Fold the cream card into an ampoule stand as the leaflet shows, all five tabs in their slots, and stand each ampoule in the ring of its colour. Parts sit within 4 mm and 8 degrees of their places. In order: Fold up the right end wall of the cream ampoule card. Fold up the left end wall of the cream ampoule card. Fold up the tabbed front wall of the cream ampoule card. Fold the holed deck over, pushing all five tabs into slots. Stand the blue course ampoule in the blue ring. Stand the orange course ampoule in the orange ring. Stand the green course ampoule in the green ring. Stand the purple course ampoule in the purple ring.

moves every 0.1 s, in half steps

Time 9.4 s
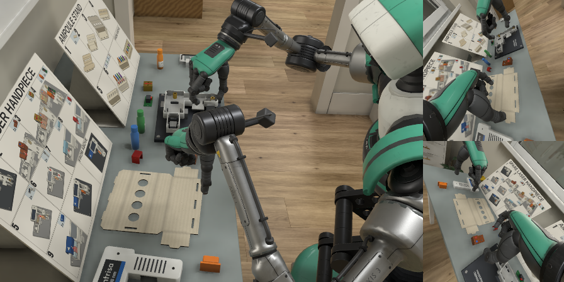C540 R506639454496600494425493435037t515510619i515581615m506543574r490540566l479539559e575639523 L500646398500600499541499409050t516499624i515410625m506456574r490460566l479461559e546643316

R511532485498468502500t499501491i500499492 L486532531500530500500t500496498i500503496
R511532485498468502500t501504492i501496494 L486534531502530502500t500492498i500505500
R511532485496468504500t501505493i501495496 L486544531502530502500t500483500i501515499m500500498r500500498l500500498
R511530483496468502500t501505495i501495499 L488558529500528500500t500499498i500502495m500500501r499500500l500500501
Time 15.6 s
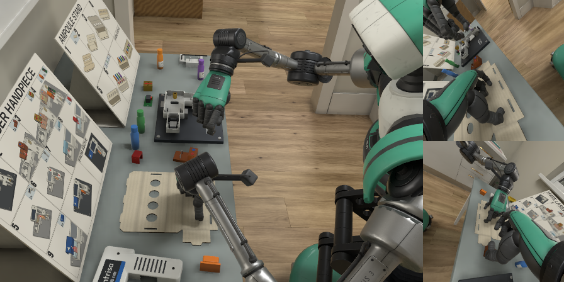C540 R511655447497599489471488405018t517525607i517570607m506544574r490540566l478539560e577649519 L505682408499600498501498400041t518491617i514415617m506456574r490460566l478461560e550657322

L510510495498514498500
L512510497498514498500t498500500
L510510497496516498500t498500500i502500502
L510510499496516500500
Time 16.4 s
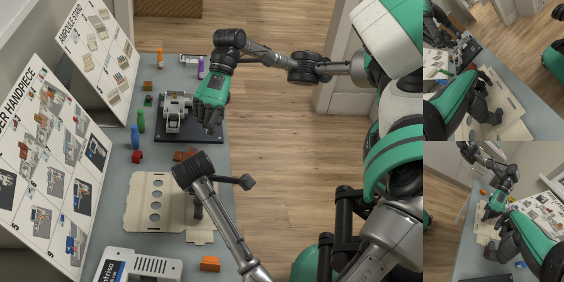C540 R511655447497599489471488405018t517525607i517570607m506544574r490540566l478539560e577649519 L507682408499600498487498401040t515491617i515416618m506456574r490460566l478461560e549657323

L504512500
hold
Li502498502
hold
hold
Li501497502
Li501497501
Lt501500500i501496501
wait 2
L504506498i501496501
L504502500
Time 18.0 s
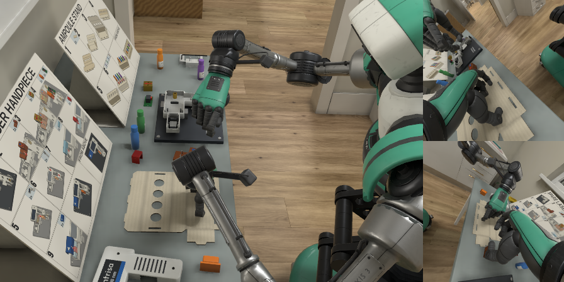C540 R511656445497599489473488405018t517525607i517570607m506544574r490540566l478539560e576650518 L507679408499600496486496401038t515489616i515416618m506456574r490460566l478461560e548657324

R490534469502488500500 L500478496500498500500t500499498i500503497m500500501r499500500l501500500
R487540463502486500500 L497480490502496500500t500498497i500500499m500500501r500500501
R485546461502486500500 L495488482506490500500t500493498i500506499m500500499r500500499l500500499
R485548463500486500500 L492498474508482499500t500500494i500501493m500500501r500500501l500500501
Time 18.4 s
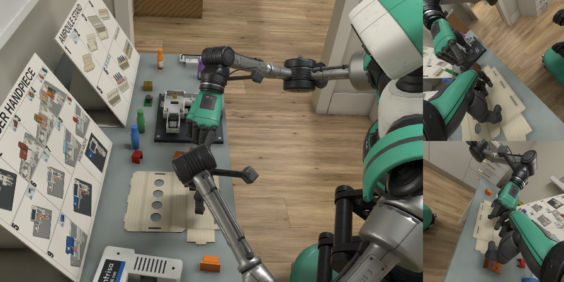C540 R508665438499599490482490402018t517525607i517570607m506544574r490540566l478539560e573652512 L506676406499600499491499400028t515483614i516423616m506456573r490460565l479461559e549655322

R490550469500488500500 L490506469508478499500t501500493m500500501
R494550478500492502500e497512486 L490506467508478501500t501500493i500500493m500500501l500500501
R497546488500496502500 L490506467510478501500
R500538498 L490506467510478501500t501496499i501504499
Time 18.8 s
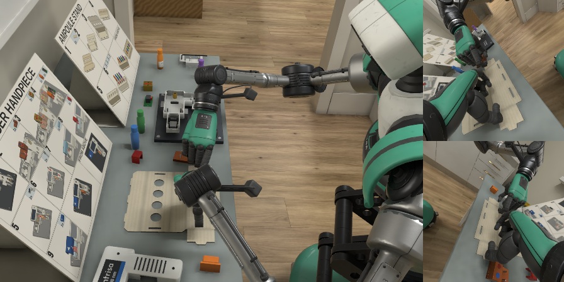C540 R507675434499599489487489401018t517525607i517570607m506544574r490540566l478539560e572654509 L504677399499600505507505400027t516482606i516424608m506456574r490460566l478461560e556653314

R500528500 L490506469508478499500t501495500i501505500
R500520502 L490504471506480500500i501505500
R500512500 L492504478506486500500i500505500e520482476
L497502486504492500500i500503500
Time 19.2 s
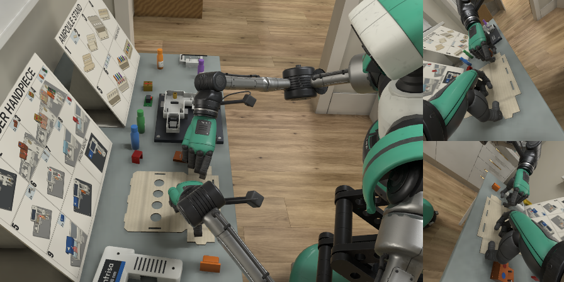C540 R506678434499599489487489401018t517525607i517570607m506544574r490540566l478539560e573656509 L502678394498599510520510402019t517478607i517430608m506456574r490460566l478461560e562650308

L500500494502496500500t500499500
L500500498t500498500
Lt500499499i501503499m500500499r500500499l500500499
Lt500499500i500500501m499500500r500500499l501500500
Li500499500m500500501r500499500
Lm500500501r500500501
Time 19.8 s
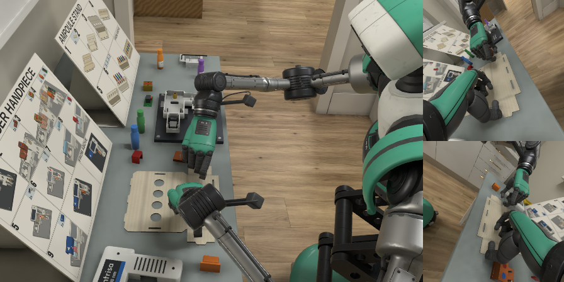C540 R506678434499599489487489401018t517525607i517570607m506544574r490540566l478539560e573656509 L502678394498599510521510403017t517476606i517431608m506456574r490460566l479461560e563649307

hold
hold
R498508500 L502514500
R496516500 L506526498
R498520498 L506530498
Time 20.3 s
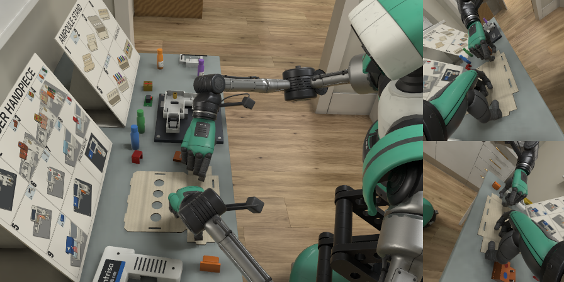C540 R506681434499599489487489401018t517525607i517570607m506544574r490540566l478539560e573657508 L503682393498599510521510403017t517475607i517430607m506456575r490460567l479461560e564650307

R500514498 L504524500
R500512500 L502518500
R500510500 L500514500
R500506500
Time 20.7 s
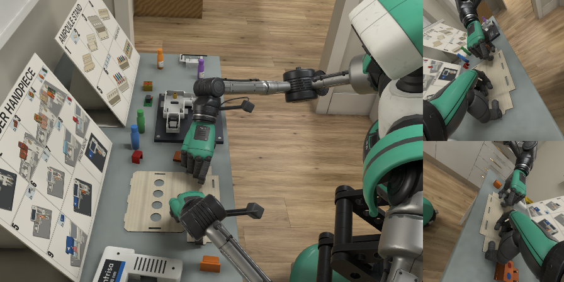C540 R506682434498599489487489401018t516525606i517570607m506544574r490540566l478539560e573658508 L503685393498599510521510403017t517475606i517430607m506456575r490460567l479461560e565651306

hold
Lt500501501
hold
hold
Rt501499501
Lt500502502
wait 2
R502504500500504500500 L498506500500502500500t500502502
R506506500500508500500 L496506500500506500500
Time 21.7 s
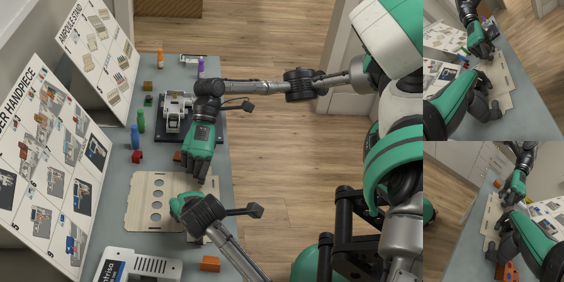C540 R506683434498599490486490401018t516525606i517570607m506544574r490540566l478539560e574658508 L503685393498599510520510403017t517475606i517430607m506456575r490460567l479461560e565651307

R512506499500512498500t502499501 L492506501500514500500
R516506497500516498500 L490506501502518500500t499502502
R518504497500520500500 L488506501502520500500
R518504497500520500500 L488506501500520498500t499501502
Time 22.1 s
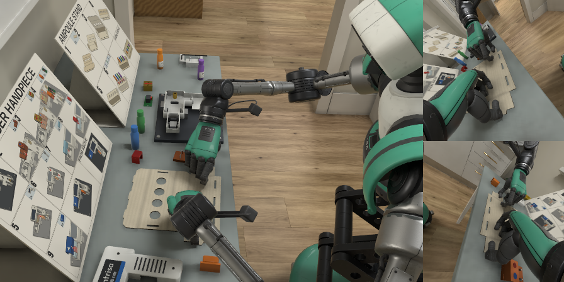C540 R509683434497599490476490403017t517525606i517570607m506544574r490540566l478539560e577659511 L501684394498599510510510401017t518476606i517430607m506456575r490460567l479461560e562653309

R514504497498516498500 L490506503500516498500
R510504497498510498500 L492506503500510500500
R506502498t502498502 L496504500502506500500t498502502
R502498498500502500500 L498500498
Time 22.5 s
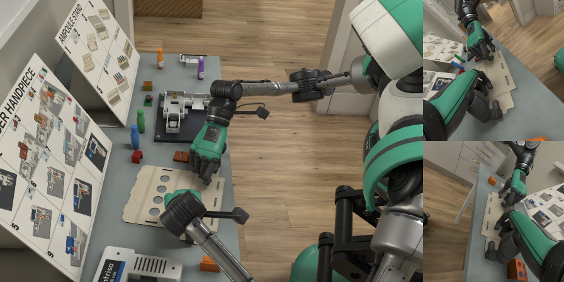C540 R511683433497599490468490406018t517525606i517570607m506544574r490540566l478539560e579660512 L500684394499600510502510401017t518476606i517430607m506456575r490460567l479461560e559654312

R500490500 L498492498
R500484504t501499501 L498486496500500500500
R496484522t499500499 L502484478
R491492539500498500500t498501499 L507490459500498500500t501499498
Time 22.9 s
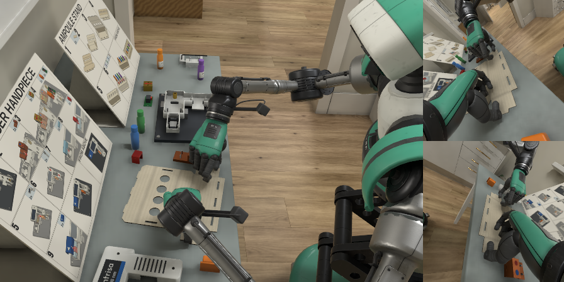C540 R510680435497599490468490406019t519523608i517570607m506544574r490540566l478539560e579659513 L500682392500599510501510401019t516477608i517430607m506456575r490460567l479461560e559653311

R489496545500496500500 L507496455500496500500
R490498535 L506496466
R493500521 L503498480
hold
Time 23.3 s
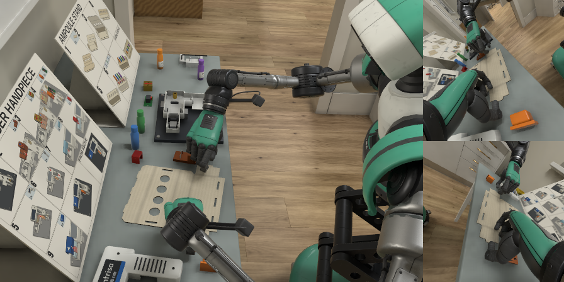C540 R508680442497599490470489405018t517524607i517570607m506544574r490540566l478539560e580658515 L501681385499599511503511401018t517476606i517430607m506456575r490460567l479461560e564649306

hold
hold
hold
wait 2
R498508500500498500500 L502508500500498500500
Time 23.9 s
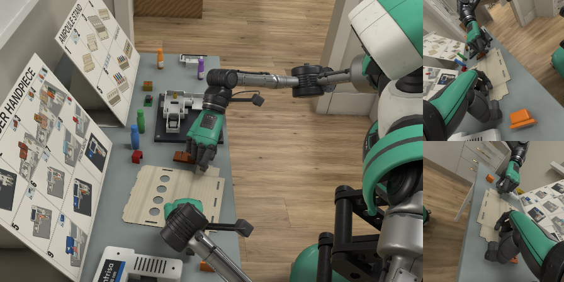C540 R508680442497599490470489405018t517524607i517570607m506544574r490540566l478539560e580658515 L501682385500599510503510401018t517476606i517430607m506456575r490460567l479461560e564649306

R496514502500496500500 L502516502500496500500
R498516502 L502518500
R500514500 L502514500500498500500
R500512500 L500510500
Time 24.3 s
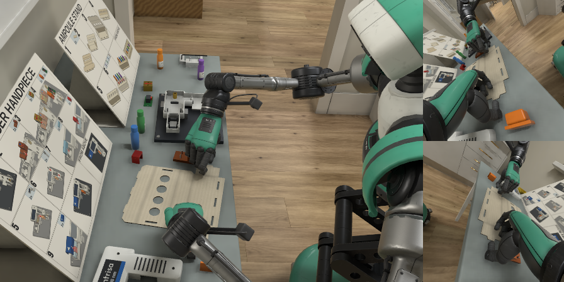C540 R508683442497599490471489405018t517524607i517570607m506544574r490540566l478539560e581659515 L501685385499599510505510401018t517476606i517430607m506456575r490460567l479461560e565649306

R500510500 L500508500
L500506500
hold
Lt500500501
Rr500500501
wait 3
R498506494502500498500 L500504506498500500500t500500502
